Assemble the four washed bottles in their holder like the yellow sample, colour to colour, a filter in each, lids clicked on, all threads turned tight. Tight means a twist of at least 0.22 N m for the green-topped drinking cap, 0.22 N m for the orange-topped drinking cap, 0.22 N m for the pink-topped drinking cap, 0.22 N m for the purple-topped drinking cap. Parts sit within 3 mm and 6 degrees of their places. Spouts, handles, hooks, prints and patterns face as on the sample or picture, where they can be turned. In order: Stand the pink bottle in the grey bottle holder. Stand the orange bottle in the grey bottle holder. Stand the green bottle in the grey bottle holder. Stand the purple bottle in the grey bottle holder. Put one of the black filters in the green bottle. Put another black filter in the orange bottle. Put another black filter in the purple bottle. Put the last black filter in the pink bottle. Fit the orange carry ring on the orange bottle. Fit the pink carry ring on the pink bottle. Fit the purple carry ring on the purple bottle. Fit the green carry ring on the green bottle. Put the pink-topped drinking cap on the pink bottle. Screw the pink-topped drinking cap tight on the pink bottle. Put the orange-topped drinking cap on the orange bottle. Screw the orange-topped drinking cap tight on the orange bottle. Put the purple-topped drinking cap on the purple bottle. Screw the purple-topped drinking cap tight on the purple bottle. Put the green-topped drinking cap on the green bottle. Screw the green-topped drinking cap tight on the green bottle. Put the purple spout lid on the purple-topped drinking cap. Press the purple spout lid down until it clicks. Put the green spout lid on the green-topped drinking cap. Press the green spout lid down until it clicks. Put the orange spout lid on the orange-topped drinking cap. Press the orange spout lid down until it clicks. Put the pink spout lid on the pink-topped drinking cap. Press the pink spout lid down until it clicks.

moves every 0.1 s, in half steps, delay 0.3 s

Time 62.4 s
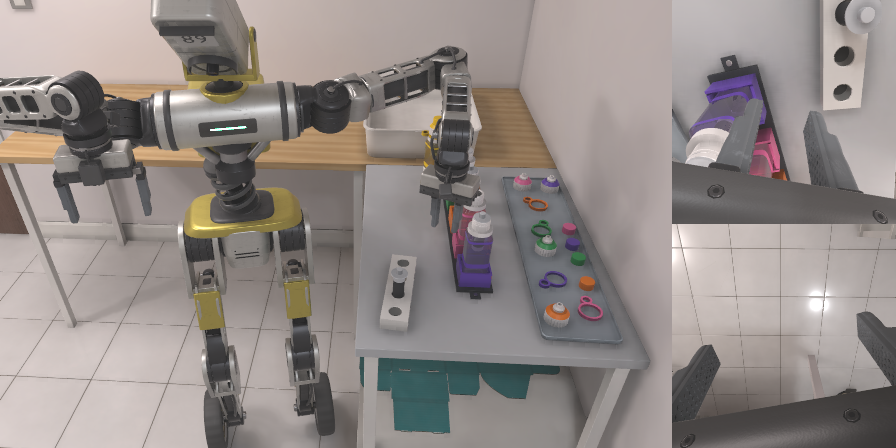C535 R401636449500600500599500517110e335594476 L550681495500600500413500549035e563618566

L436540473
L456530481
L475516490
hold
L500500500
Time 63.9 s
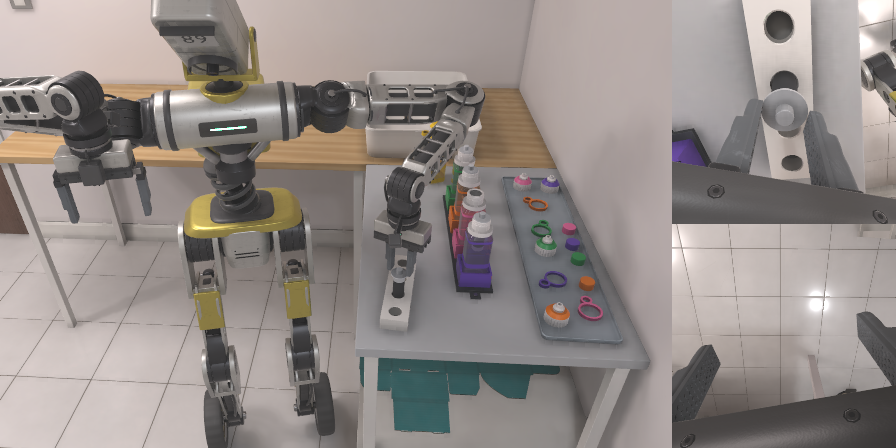C535 R401636449500600500599500517110e335594476 L531701487500600500413500549035e568630547

hold
hold
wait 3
L500474500
L501448502
L509430509
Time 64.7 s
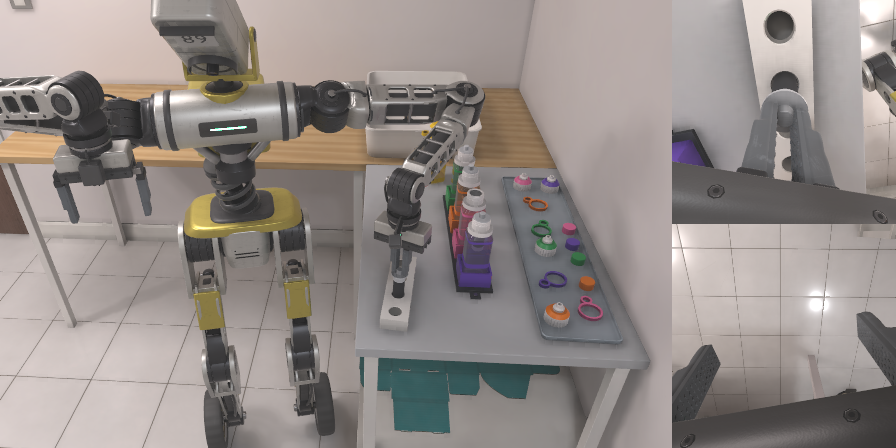C535 R401636449500600500599500517110e335594476 L531701487500600500413500549013e568630547

L519422517
L535422532
L549430548e479464578
L557436555
L559440559
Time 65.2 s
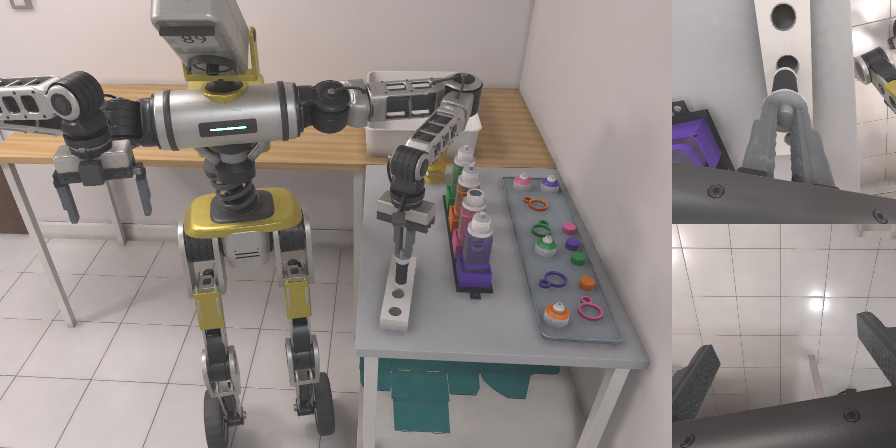C535 R401636449500600500599500517110e335594476 L534684490500600500413500549013e566623556

L561444560
L563446559
L565450562
L566454564e460494556
L567456563e466502545
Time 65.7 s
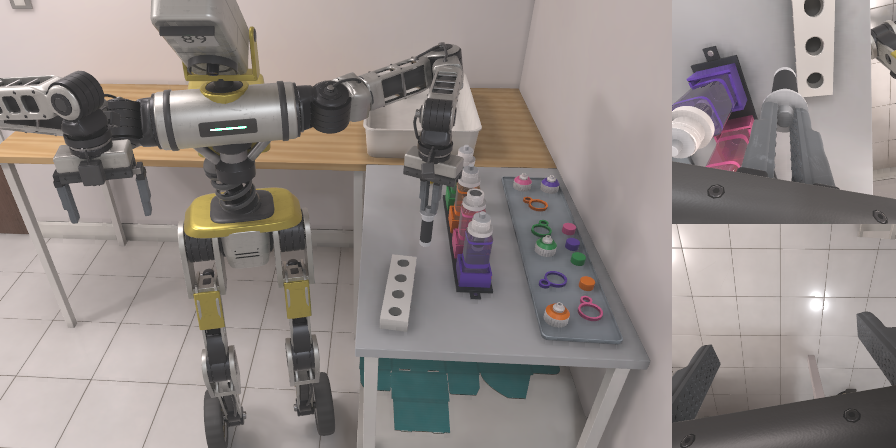C535 R401636449500600500599500517110e335594476 L550667505500600500413500549013e556615579

L568462565
L568470565
L565476562
L555486551
L540496538
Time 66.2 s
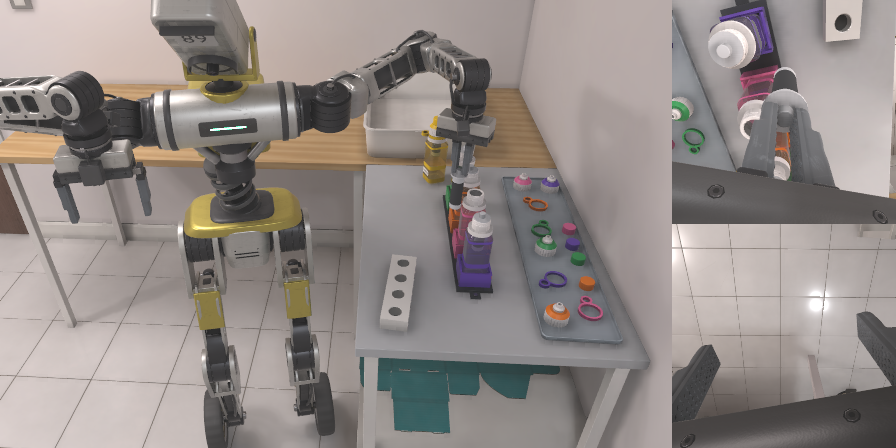C535 R401636449500600500599500517110e335594476 L568655523500600500413500549013e546614592

L521500521
hold
hold
hold
hold
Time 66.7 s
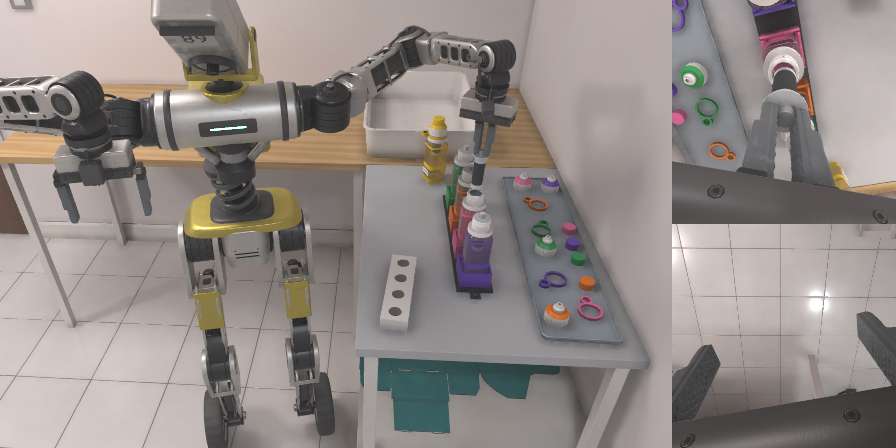C535 R401636449500600500599500517110e335594476 L579653534500600500413500549013e543613595

L501510497
L501522497
L501542497
L500560500
L500578500e498518505
L500584500e500520504
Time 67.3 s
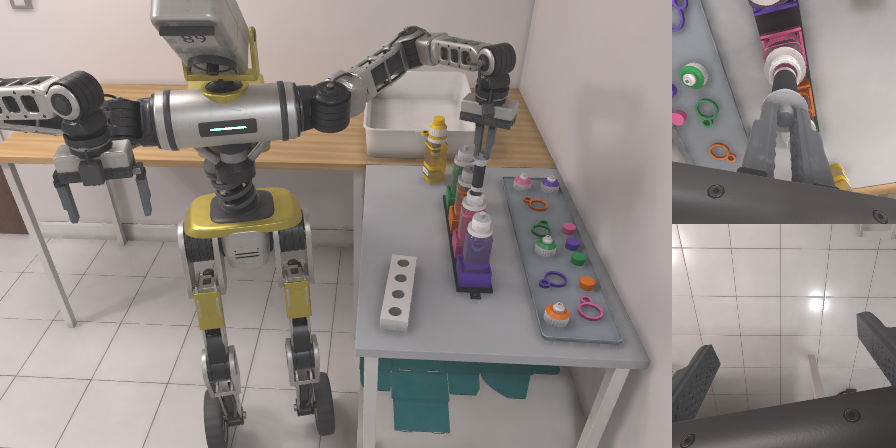C535 R401636449500600500599500517110e335594476 L579656533500600500413500549013e543614595

L500570500
L500550500
L498526501
L500506500
hold
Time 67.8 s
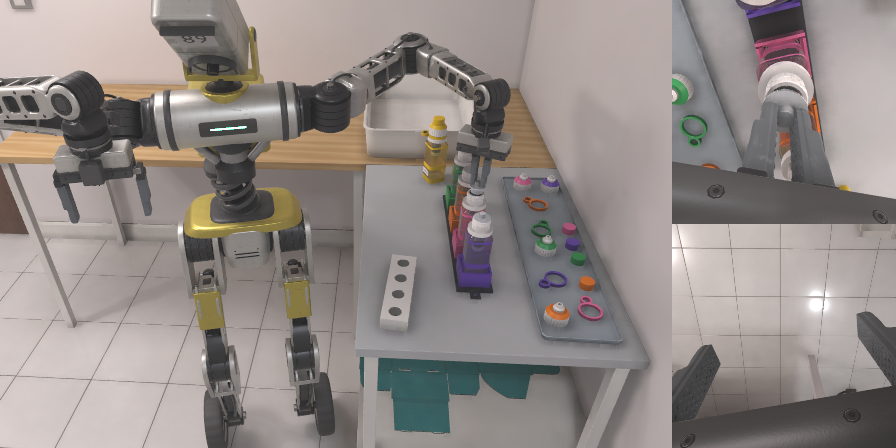C535 R401636449500600500599500517110e335594476 L579676533500600500413500549013e543617596

hold
L500500500500500500522
hold
hold
hold
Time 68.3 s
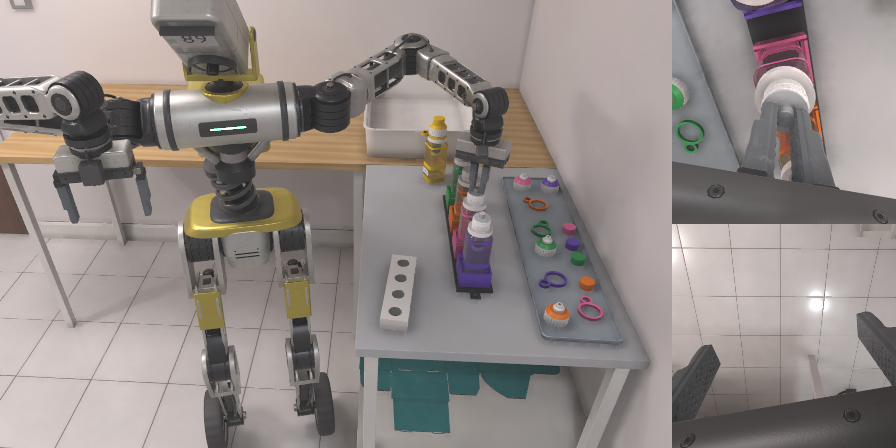C535 R401636449500600500599500517110e335594476 L579678533500600500413500549013e543617595

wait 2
L511484508498484501500
L522470518495468503500
L535474532492450502500e484502514
L546490540490436502540e484506514
L551502542489428501540e484506514
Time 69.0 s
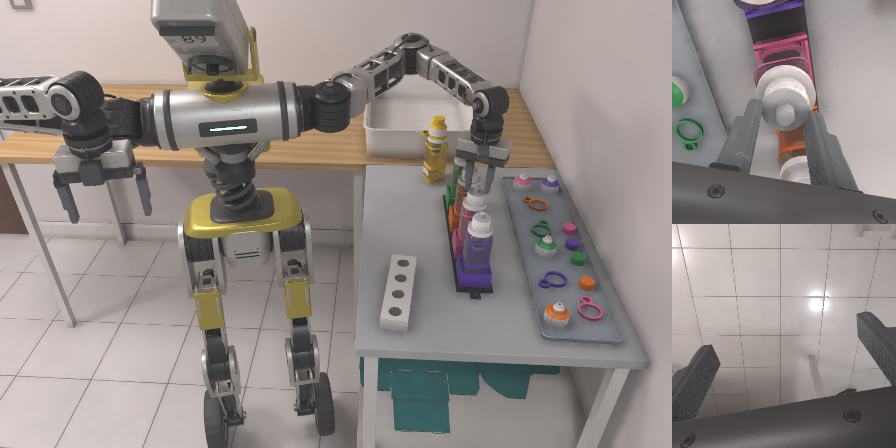C535 R401636449500600500599500517110e335594476 L580676534499600499409500542035e542617596

L552512544489428501540e484508514
L554518543488428499514e489508510
L554522545489428496500e489508510
L554528545490428494500e491512509
L555532547490426494500e491516509
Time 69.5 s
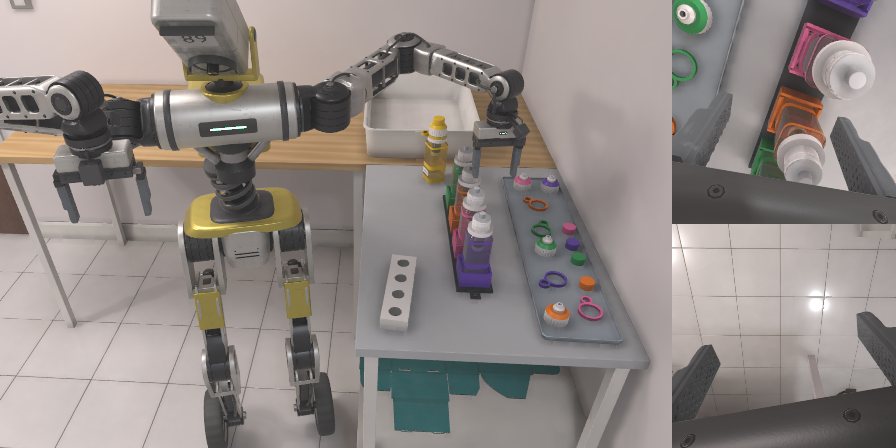C535 R401636449500600500599500517110e335594476 L593675546502599489402499481085e538619600

L555536547491426491500
L555538547493428490500
L556540549495428489500
L556544549495428489500e514514491
L556548549497428488500e518518487
